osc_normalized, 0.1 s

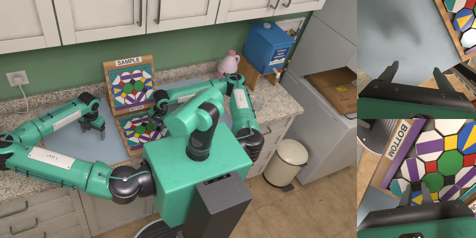R 491 -55 50, 0 0 -100, 70 71 0, 24. L 503 274 116, 0 -1 -100, -71 -71 0, 90. Base. Camera -412 373 1207, 59 -35 -73, -41 -91 11

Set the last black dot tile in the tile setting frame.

[0.001, 0.000, -0.002, 0.000, 0.000, 0.000, 0.29, 0.000, 0.000, 0.000, 0.000, 0.000, 0.000, -0.63, 0.000, 0.000, 0.000]
